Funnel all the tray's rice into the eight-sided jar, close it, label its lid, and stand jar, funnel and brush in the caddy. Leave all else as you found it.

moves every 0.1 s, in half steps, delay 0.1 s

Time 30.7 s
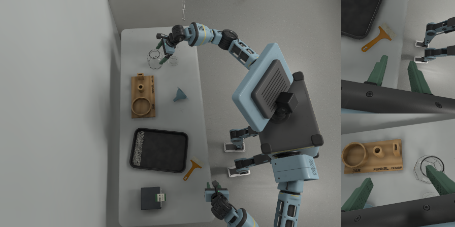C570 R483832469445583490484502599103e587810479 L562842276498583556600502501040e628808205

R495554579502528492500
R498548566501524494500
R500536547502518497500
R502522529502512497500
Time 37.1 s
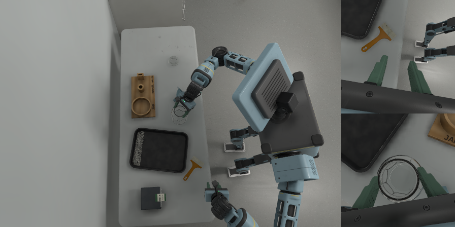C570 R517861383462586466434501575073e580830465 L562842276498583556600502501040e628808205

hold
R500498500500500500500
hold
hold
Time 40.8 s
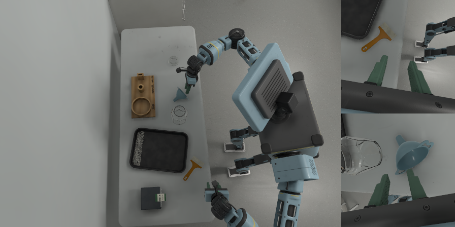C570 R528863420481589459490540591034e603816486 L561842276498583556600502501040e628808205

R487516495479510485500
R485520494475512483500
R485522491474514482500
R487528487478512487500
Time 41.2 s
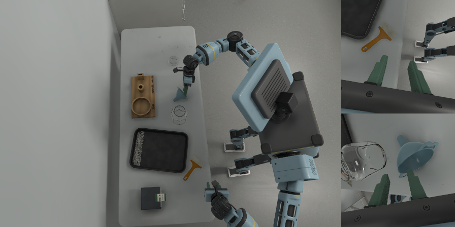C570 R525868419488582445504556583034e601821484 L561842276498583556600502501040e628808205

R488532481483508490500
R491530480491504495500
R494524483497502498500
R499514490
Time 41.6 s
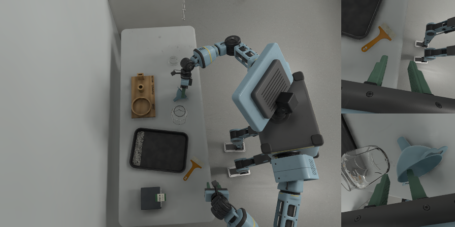C570 R523874415490578438510563577034e599826481 L561842276498583556600502501040e628808205

hold
hold
R500500500502500501466
hold
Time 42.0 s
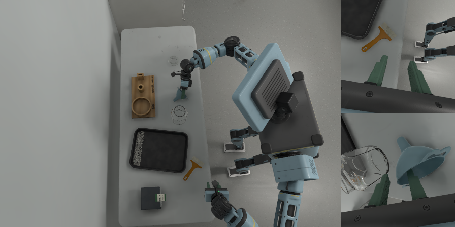C570 R523875415490578439510562578030e599826480 L561842276498583556600502501040e628808205

R500498500500500500500
hold
hold
hold
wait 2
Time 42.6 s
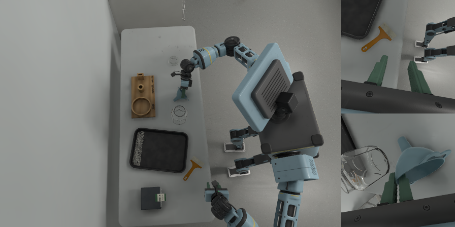C570 R523874414490578439510562578006e599826480 L561842276498583556600502501040e628808205

R500488500
R501474498501502498500
R508460491503506490500
R517454482505512480500
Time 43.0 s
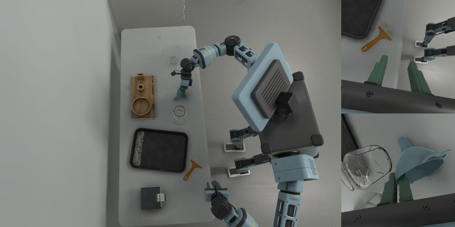C570 R524869414491579440514561578006e598824481 L561842276498583556600502501040e628808205

R523454477506516474500
R525458473506518471500
R523458469506520471500
R518456469507520469500
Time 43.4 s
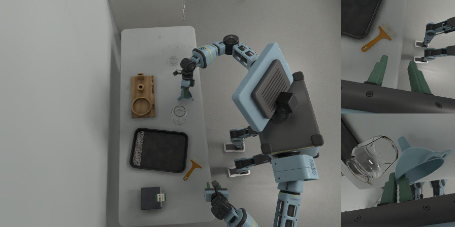C570 R529859408500583444537552577006e594822480 L561842276498583556600502501040e628808205

R514454469507518469500
R508454470507518469500
R507454469507520469500e459488476
R502452469507520469500
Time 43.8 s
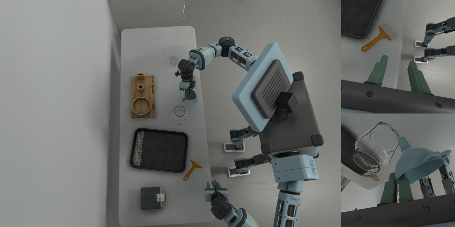C570 R532849401512584448558537572006e586821475 L561842276498583556600502501040e628808205

R498454468506520471500
R494456466506520471500
R490456466507518469500
R484458467507518469500
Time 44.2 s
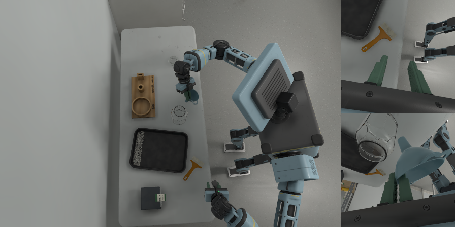C570 R530839394524582449575517564006e575818467 L561842276498583556600502501040e628808205

R476464470507520469500
R469472470506520471500
R464488474506520471500
R462502482506520471500e466476463
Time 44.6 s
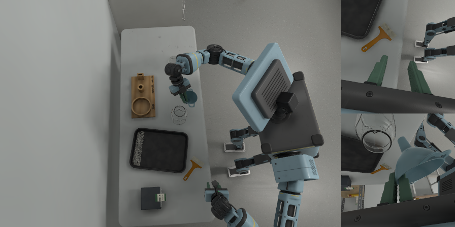C570 R524833387536578448585495552006e566816456 L561842276498583556600502501040e628808205

R459514490507518472500e472480465
R464518495507516476500e476490462
R474518496503512483500
R483512497503508490500
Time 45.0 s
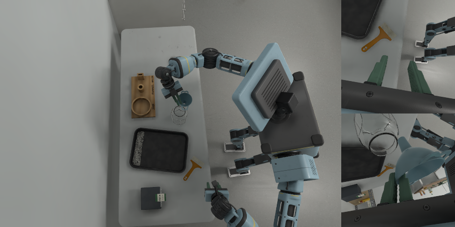C570 R516836386544572447588477541006e560813449 L561842276498583556600502501040e628807205

R493506500
hold
R500500500
R500500500498500499500
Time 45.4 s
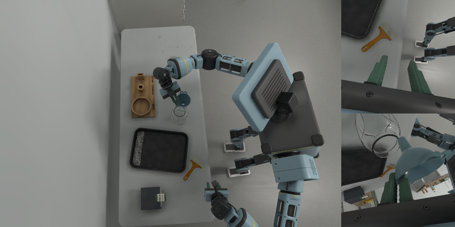C570 R515837386544572447588475540006e560812448 L561842276498583556600502501040e628808205

hold
hold
R494504490
R488508481498500503500
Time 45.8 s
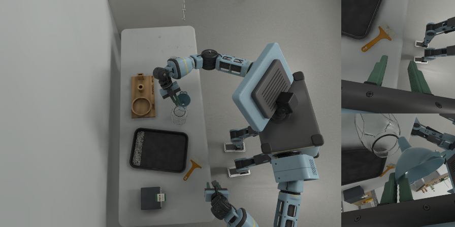C570 R515837385545571446588475540006e559813447 L561842276498583556600502501040e628808205

R481514470495502504500
R476522462493502503500
R481536473495502504500
R491548488
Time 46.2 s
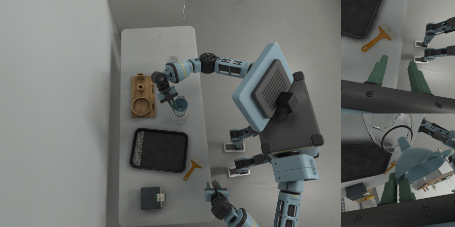C570 R511842378542571443589479540006e557815441 L561842276498583556600502501040e628808205

R499552497
R501548498
R500538500
R500524500
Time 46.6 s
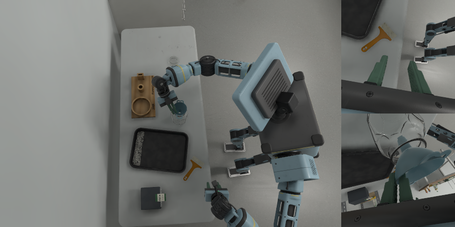C570 R510852378542571443590479540006e558819440 L561842276498583556600502501040e628808205

R500512500
hold
hold
R500498500500500500520
hold
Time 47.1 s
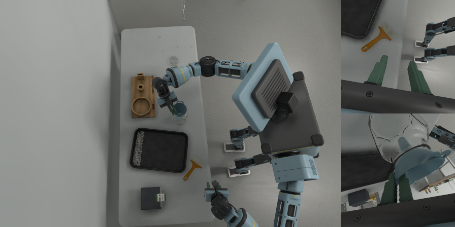C570 R510854378541571443590480540006e558819440 L561842276498583556600502501040e628808205

hold
hold
hold
hold
R495492509
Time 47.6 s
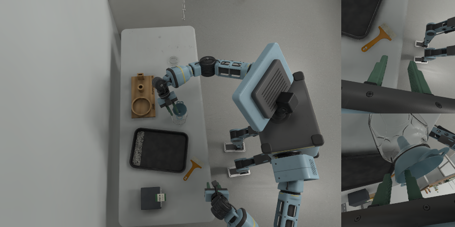C570 R510854378541571443590480540026e558819440 L561842276498583556600502501040e628808205

R489480519500498500500
R485464537501496503500
R488456556500494507500
R507464579502486515500
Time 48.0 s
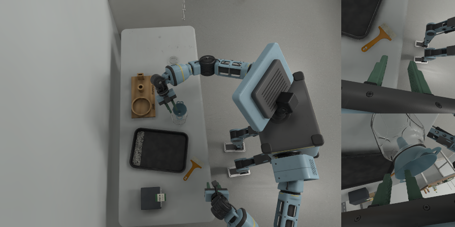C570 R508848384541572444589481541026e558815442 L561842276498583556600502501040e628808205

R528478591505478524500
R535486598503476527500
R535492598503476527500
R535496598504476525500
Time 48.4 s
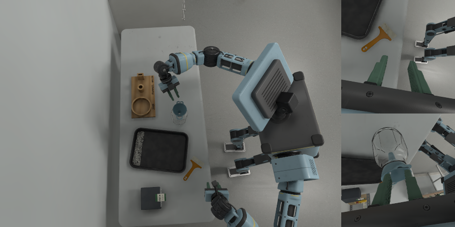C570 R513843404535580452584496554026e567812460 L561842276498583556600502501040e628808205

R535496598504476525500
R535496598503476527500
R536498596503476527500
R534498595503476527500
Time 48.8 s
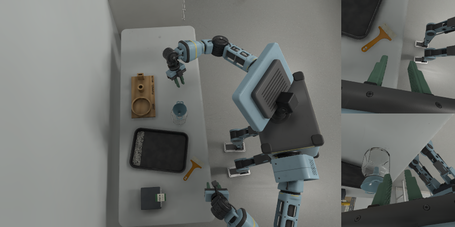C570 R521843426525588459572511569026e581809475 L561842276498583556600502501040e628808205

R533498597505476526500
R532496591504478525500
R527496579503480523500
R519498558502484515500
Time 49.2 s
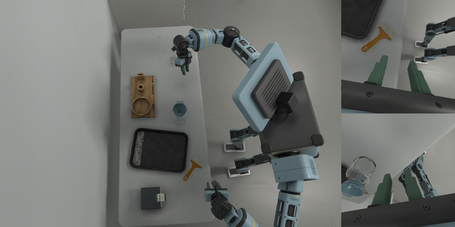C570 R528842446513593465555522580026e597804486 L561842276498583556600502501040e628808205

R514498536502490508500
R505500515
hold
R500500500500500500500
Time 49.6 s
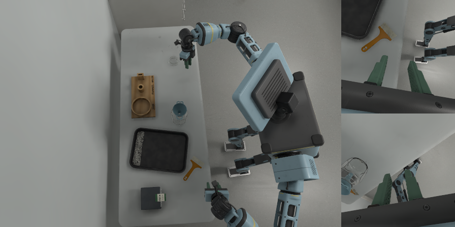C570 R531842453510594467549524584026e600802488 L561842276498583556600502501040e628808205

hold
R500500500
B501497502
B502491506
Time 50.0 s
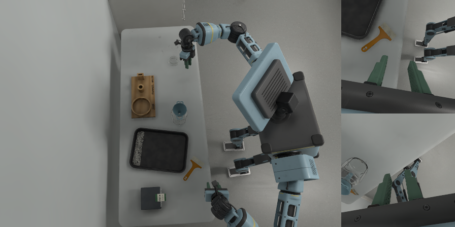C570 R530842453510594468548524584026e600802488 L562842276498583556600502501040e628808206

B503484511
B505478514
B506473517
B507470519
